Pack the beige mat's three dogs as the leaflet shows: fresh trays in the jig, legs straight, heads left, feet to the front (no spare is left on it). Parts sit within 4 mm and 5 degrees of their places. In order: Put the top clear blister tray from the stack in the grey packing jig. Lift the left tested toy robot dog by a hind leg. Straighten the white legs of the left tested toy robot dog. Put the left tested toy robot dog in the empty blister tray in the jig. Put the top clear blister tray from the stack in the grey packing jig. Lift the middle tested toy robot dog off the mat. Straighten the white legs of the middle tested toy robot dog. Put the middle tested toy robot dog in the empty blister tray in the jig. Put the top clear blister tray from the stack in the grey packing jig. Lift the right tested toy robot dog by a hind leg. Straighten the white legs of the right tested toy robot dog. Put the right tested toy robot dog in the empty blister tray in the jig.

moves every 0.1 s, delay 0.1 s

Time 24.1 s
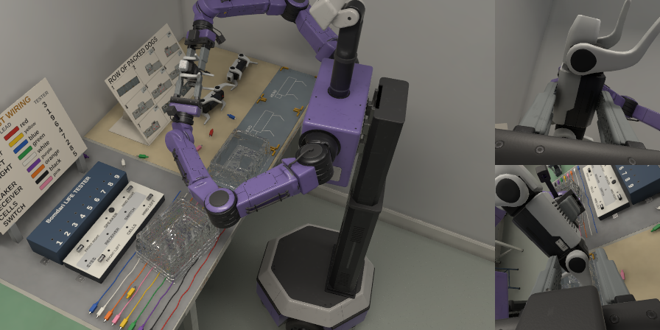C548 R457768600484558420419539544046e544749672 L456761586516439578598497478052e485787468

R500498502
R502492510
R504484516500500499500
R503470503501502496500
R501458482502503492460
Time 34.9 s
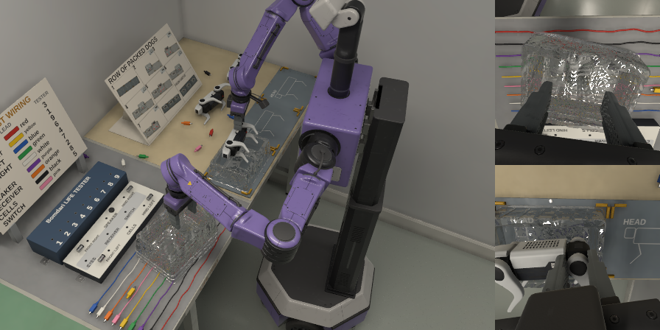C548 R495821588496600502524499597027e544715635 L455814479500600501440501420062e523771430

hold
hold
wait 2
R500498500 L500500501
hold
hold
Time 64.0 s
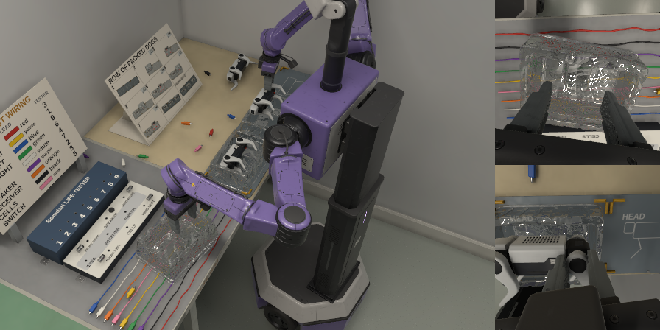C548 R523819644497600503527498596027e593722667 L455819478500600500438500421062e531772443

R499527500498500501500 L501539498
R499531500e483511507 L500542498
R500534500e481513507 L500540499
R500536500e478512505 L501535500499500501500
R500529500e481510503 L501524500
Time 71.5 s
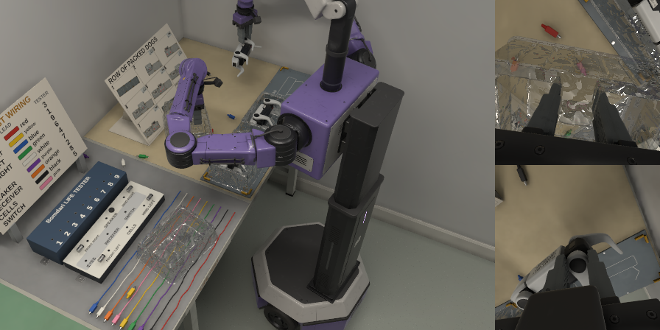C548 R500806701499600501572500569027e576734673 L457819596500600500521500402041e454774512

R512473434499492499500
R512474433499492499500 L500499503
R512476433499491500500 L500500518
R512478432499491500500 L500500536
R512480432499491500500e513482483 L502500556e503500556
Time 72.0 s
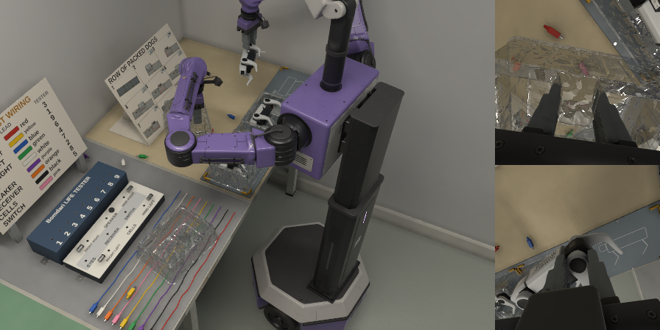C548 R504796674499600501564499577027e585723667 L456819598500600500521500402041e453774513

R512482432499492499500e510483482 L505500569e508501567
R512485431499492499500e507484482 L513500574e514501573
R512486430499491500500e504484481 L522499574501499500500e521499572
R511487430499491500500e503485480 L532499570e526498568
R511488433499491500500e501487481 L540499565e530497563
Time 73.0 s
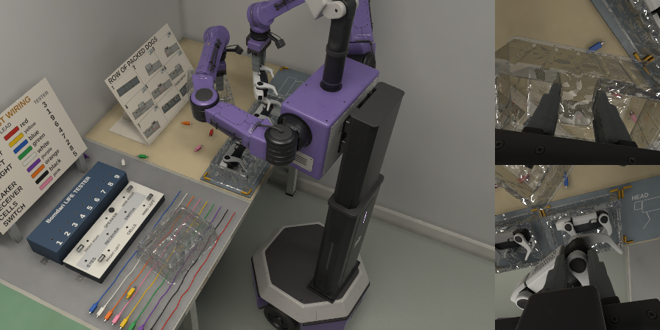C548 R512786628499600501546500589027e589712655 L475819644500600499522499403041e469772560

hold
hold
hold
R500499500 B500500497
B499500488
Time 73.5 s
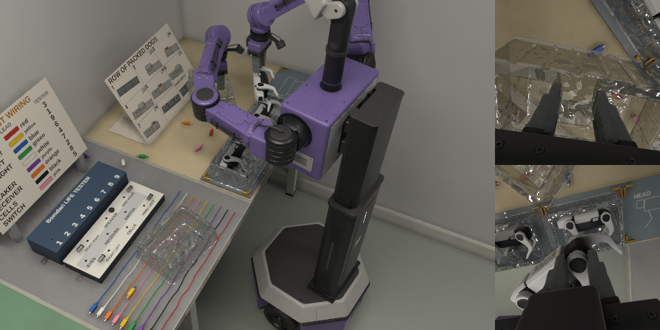C548 R512786627499600500546500589027e589712655 L476819645500600500522500403041e469772561

B497500475
L502500500 B496500461
R503499501 L503499501 B495500448
B494500437
L502499501500501500500 B493500429
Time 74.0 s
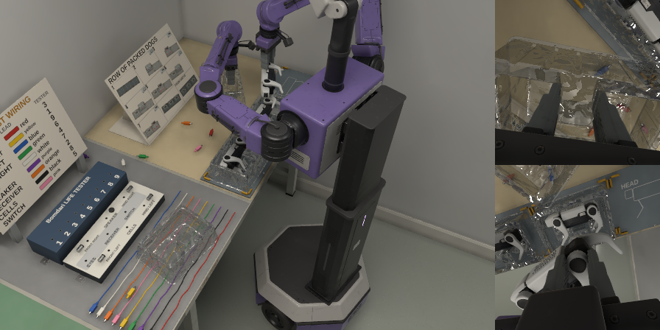C548 R522786633499600501556500583027e600712652 L489819655501600500510500401041e472772571

B492501423
B492501419
B492501417
R501499499499501500500 B492501419
L500500500 B492501422
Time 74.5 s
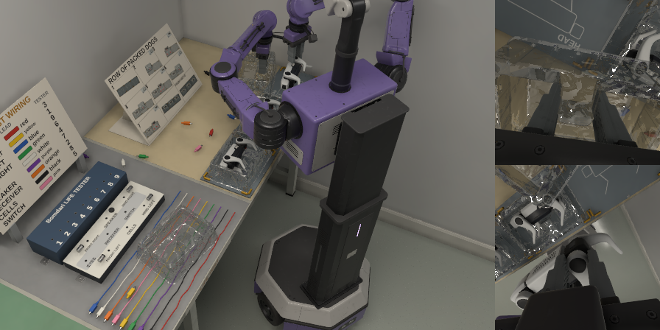C548 R549786642499600501577500564027e628712640 L522819673501600500482500402041e482772596

B492501428
R500499499500500500500 B493500435
R499500499 L499500500 B495500445
L498500500 B496500457
B497500470
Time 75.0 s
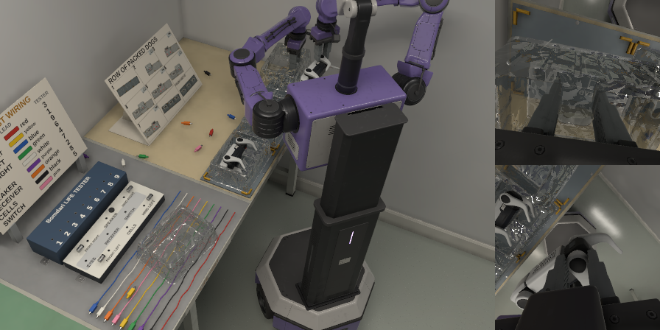C548 R572786644499600500590500544027e650712623 L553819680500600500460500408041e498772615

B498500484
R498499500 L498500499500499500500
R498499500 L498500499
hold
hold
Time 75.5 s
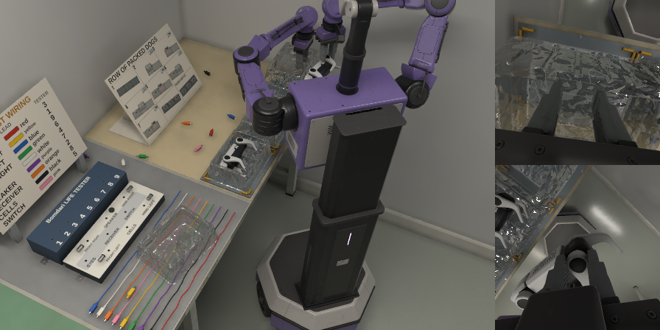C548 R576786644500600500591500541027e654712618 L558819680500600500457500410041e502772619

hold
L501500500
L503504505
L505511510501500500500
L505526510
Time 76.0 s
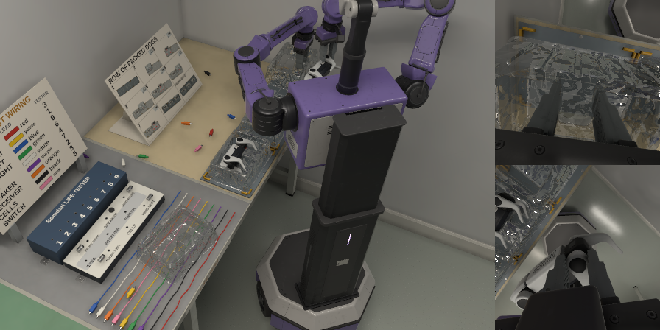C548 R576786644500600500591500541027e654712618 L558820681500600500457500410041e502772619

L504540506e506523500
L501550502e503529499
L500552500
L500540499
L500527499
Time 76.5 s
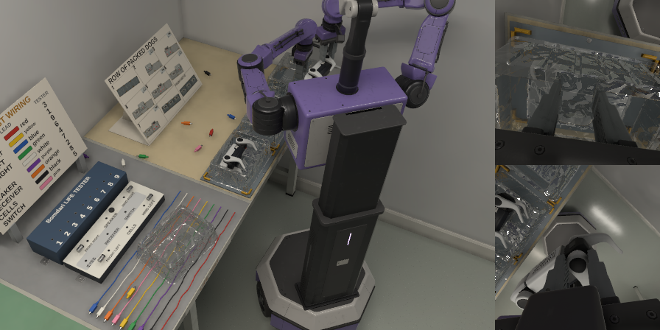C548 R576786644500600500591500541027e654712618 L559837683500600500457500410041e505780619

L500515500
L500510499
L500506500
L500503500
hold
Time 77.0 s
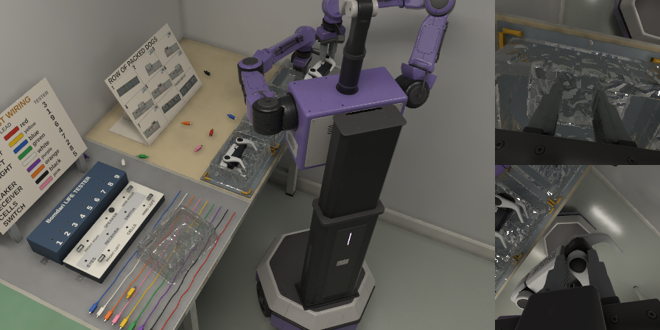C548 R576786644500600500591500541027e654712618 L560842683501600500457500410041e505783618

hold
L500500500500500500500
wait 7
L500500500500500500519
hold
hold
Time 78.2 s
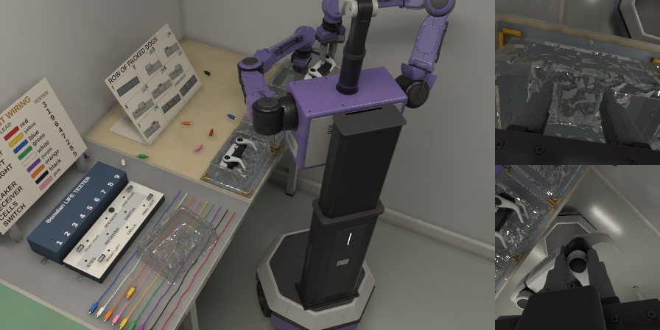C548 R576786644500600500591500541027e654712618 L560842683501600500457500410060e505783618

L500487500
L500468499501500501500
L493451494503498497500e476477497
L482444484505494491510e452481489
L467450472508489483500e421492472
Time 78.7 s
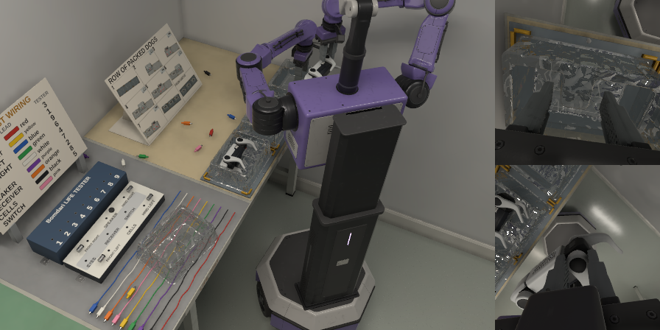C548 R576786644500600500591500541027e654712618 L559833682502600502458502409064e504779619

L454460461510485476500e403506452
R492501499497501502500 L446470455512482472500e398514433
R482502498493502505500 L442474452512481470500e405520416
R469505497487504510500 L442475451512482469500e418518403
R457507496482505514500 L442475451510483469500e432514392
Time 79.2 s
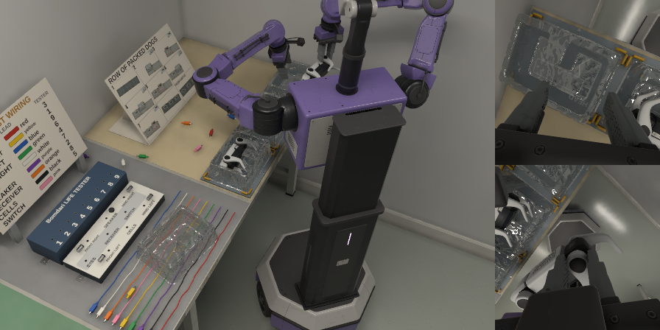C548 R573786643497600496592505539027e653713619 L540817667533592521484528405070e468780600

R448508495478506518500 L441475451509484468500e447503384
R444508495477507519500 L441474451508485467500e462488378
R442507496476507521500 L441474450507486465500
R442506496477507521500 L441473450506487464500
R442506496477507522500 L440472450505488464500
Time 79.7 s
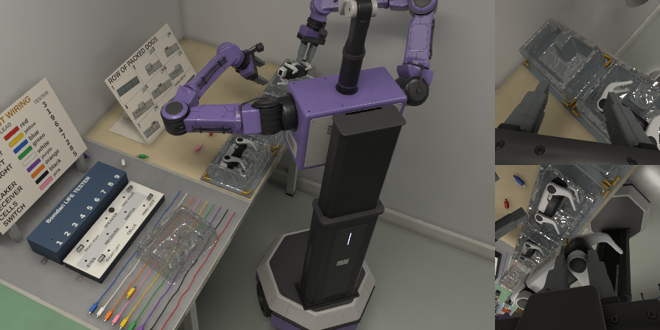C548 R551790642472591469590536525027e646721632 L516807647563566541520538410070e446780554

R442506497477507522500 L438471452504489464500
R442505498478508523500 L437470453504490463500
R442505499478508523500 L436469453504492462500
R442504499479508524500e483554527 L435468451504494461500e522482458
R442503499479508524500 L434468450504496461500
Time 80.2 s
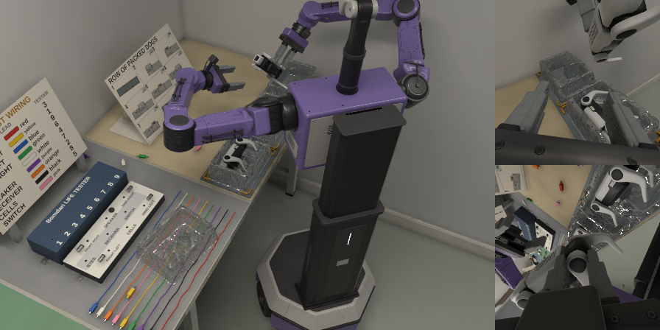C548 R528792641444565448575566501027e638737645 L492796627580527554548524416070e452763518

R444503499480507524500 L447467458504497463500
R446503501480507524500 L467466473504498465500
R452502501483507522500 L495470494503499473500
R461501501486506518500 L519478512
R473500501490505513500 L527487519501500493500
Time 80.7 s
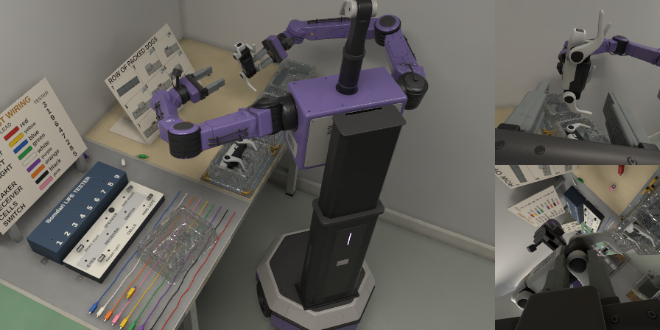C548 R506794641424528442550583475027e629761652 L477783615581486557558502419070e458761509

L521494514
hold
hold
hold
hold
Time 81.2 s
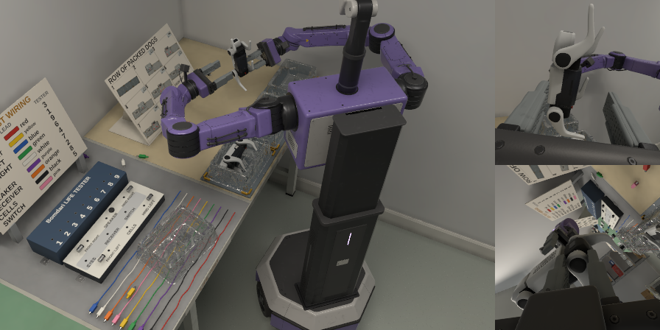C548 R501794641420518443542585468027e625769653 L483781620580483557558501419070e456763511

L503503508
L506506516501500500500
L509509523501501500500
L510510526
L515506524
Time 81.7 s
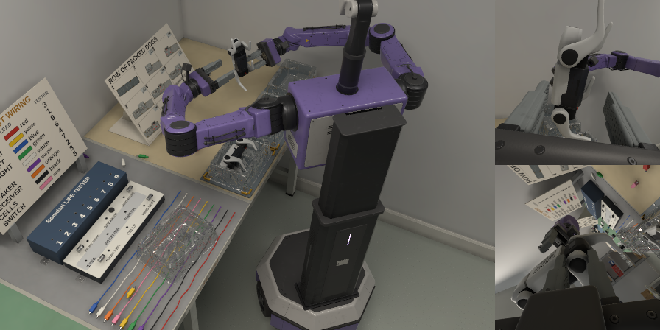C548 R501794641420518443542585468027e625769653 L485782624581482556558501418070e454764514

L520501521
L523496518
L523494515
L517496511
R500500500 L509498506500500500460
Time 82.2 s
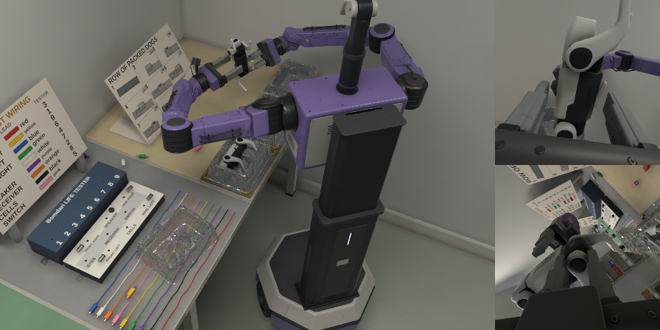C548 R501794641420518443542585468027e625769653 L493782633581482556557501418070e451768521

L503499502500500500460
L501499500500500500460
L501499500500500500490
L501500500500500500490
L501500500500500500490
L501500500
hold
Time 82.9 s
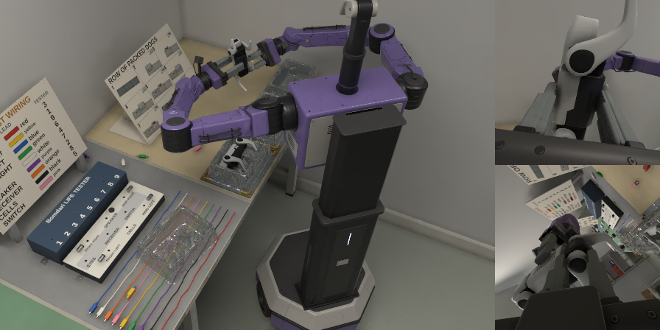C548 R501794641420518443542585468027e625769653 L494782634581482556557501418051e450769522

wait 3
R500499500510498508500
R500499499521495515500
R500499499531493523500
R500500499536492526500
R500500499535492526500 L501500500500500500500
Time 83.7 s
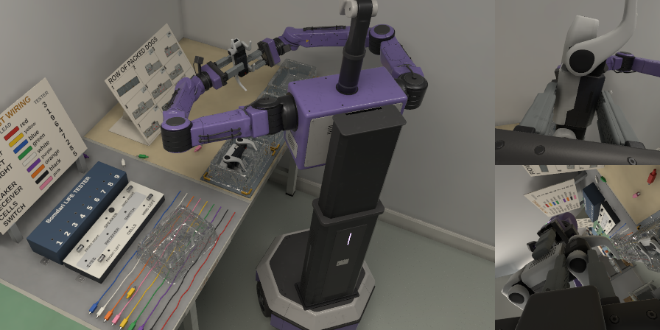C548 R501794641420518443532594486027e626771653 L494782634581482556557502418051e450769522

R500500499530493522500e500516500
R500499499520495515500
R500499499511497508519
hold
hold
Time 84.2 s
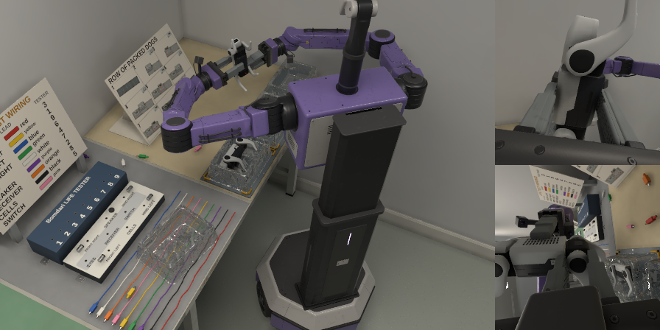C548 R501794641420518443505597524028e626776653 L494782634581482556558502418051e450768522

hold
R502500501
R511498507
R519498513497501498500
R521505511484504488500
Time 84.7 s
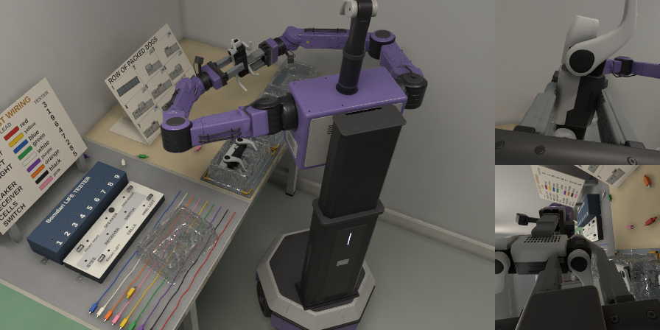C548 R502793642420518443504597525046e627776653 L494782634581482556557501418051e450769522

R517514503468508477460
R512522496456511468460
R510526493450512464468
R510526493449512463500
R511526493448512463500e505496501
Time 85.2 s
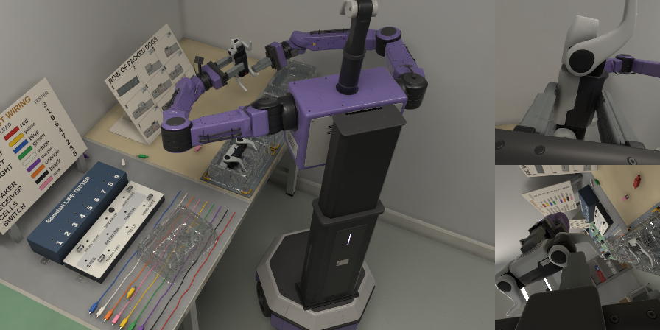C548 R509800642420518443537589476000e632773654 L494782634581482556557501418051e450769522

R512526494448512463500
R508525492451511465500
R492522484464508475500
R473517475480504486500
R458513468
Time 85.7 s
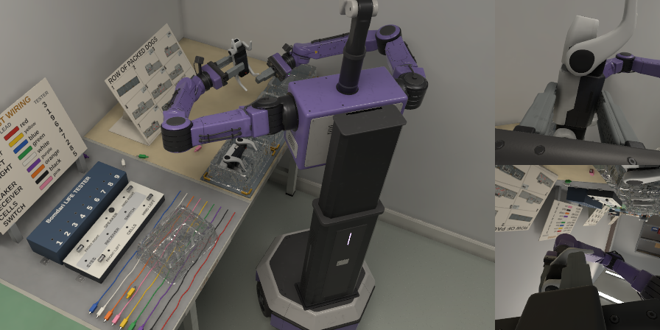C548 R510810639420518443559532426000e633771654 L495782634581482556557502418051e450769522

R456510465497501497500
R471501466486503490500
R491490469473507480500
R506479473461509472500
R511473477456510468500
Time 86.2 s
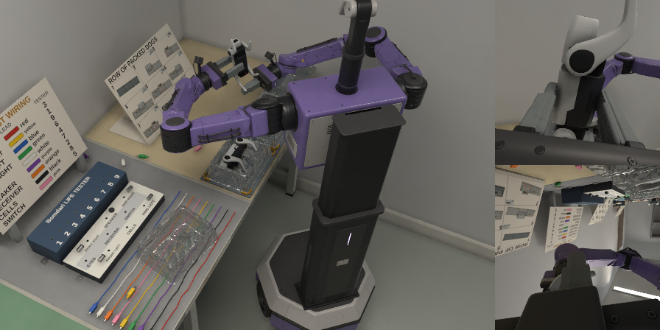C548 R498811625420518443559506419000e620772652 L494782634581482556557501418051e450769522

R508469480455510467500
R504469484457510469500
R502477489469507477500
R504487496
R518493508
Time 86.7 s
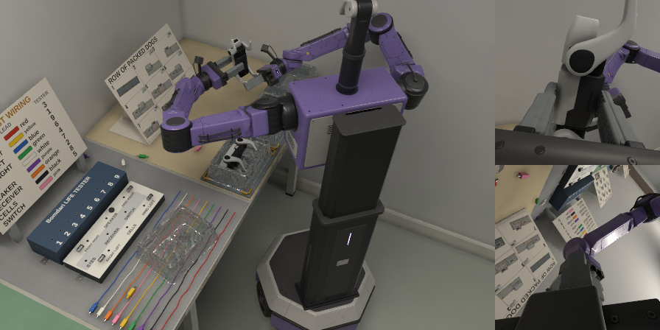C548 R501800618420518443537441428000e622758651 L494782634581482556557501418051e450769522

R533494520
R546494529
R547490531499500500500
R528472527497500498500
R503450522494501496500
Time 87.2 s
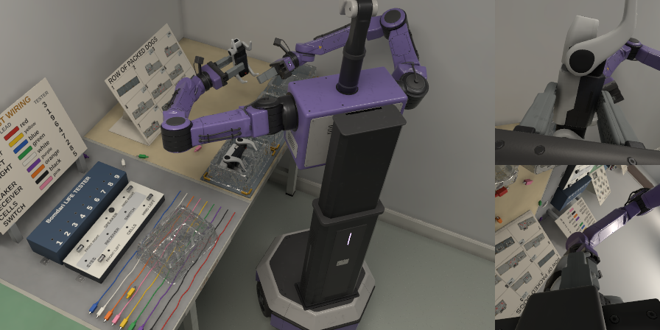C548 R515797627419518444535437430000e633753651 L494782634581482556557502418051e450769522

R482433517492501494500
R472426514491501494500
R471424514491502494500
R472423515491502494500
R473423515491503493500
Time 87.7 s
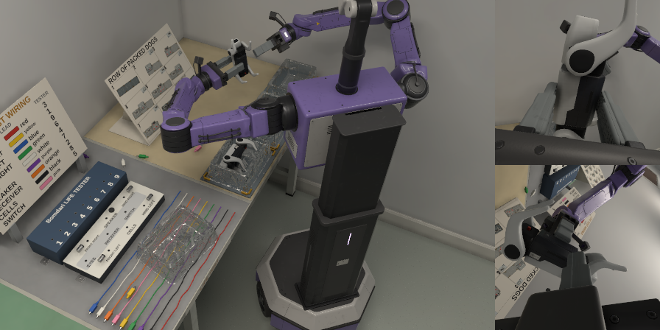C548 R508771634420518443528427437000e631740646 L494782634581482556557501418051e450769522

R472428512491502494500
R465451498494502495500
R459478483496501498500
R453500471
R455509467501500502500
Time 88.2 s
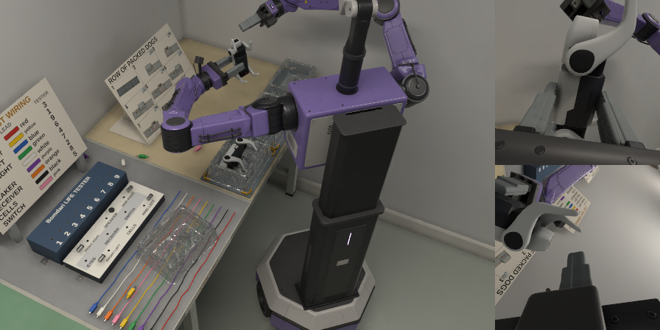C548 R494749635420519443522420444000e619731639 L494782634581482556557502418051e450769522

R473510467509499507500
R495510469518497513500
R514511472525495519500
R522513474528494521500
R523518477529493521500e525509515
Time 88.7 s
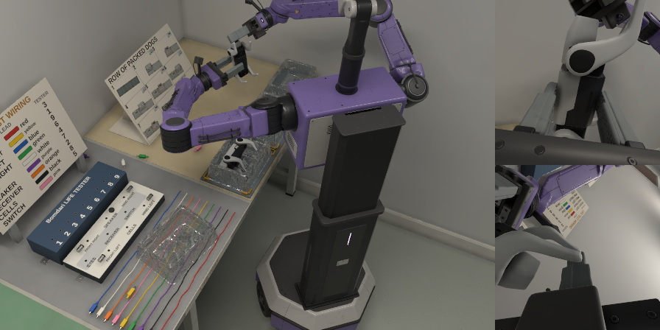C548 R487753622420518443534436431000e612732637 L494782634581482556557502418051e450769522

R520522479529493521500
R518526483529493521500
R516527486528493520500
R512521491520495514500
R509511497
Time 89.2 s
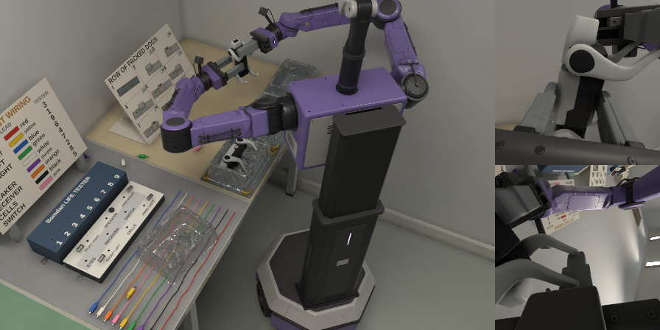C548 R495763615419518443553480418000e621738643 L494782634581482556557502418051e450769522

R517499509
R530491521
R542485531
R546486534503499502500
R532500532517496512500
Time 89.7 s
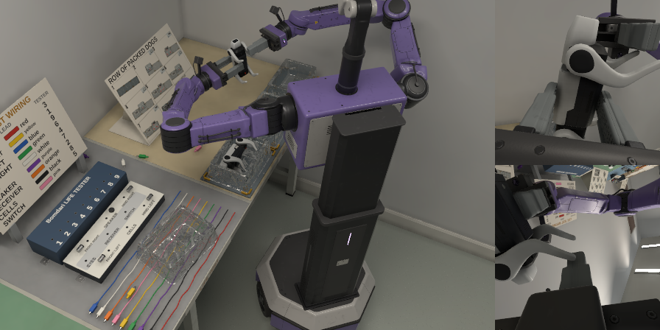C548 R505761621420518443555488418000e630738645 L494782634581482556557501418051e450769522

R514519528533492523540
R499534525546489533540
R492540524551488537540
R492542524553488538513
R494542523553488538500
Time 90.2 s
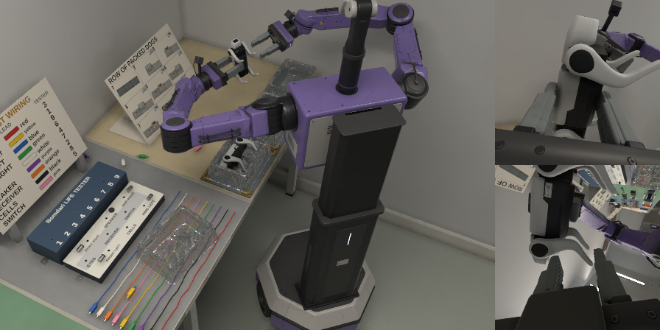C548 R509770632420518443558547434046e636747649 L494782634581482556558501418051e450769522

R494541523553488538500
R493541522553488538500e490553508
R492542523553488539500e489553505
R492541521551489537500e490550501
R487532510537492527500
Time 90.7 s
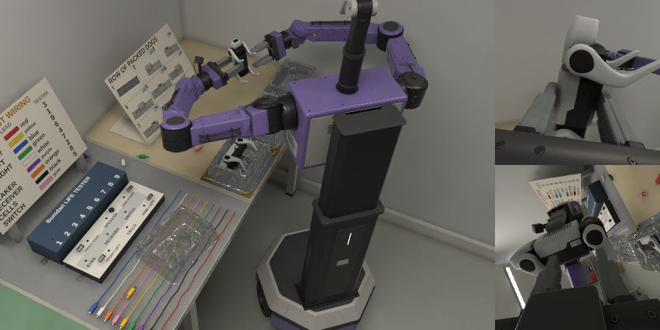C548 R506787641420518443522598500046e632767654 L494782634581482556558502418051e450768522

R481519497
R483508491
R489502492502500501460
R496500496501501500460
R500500499500501500460
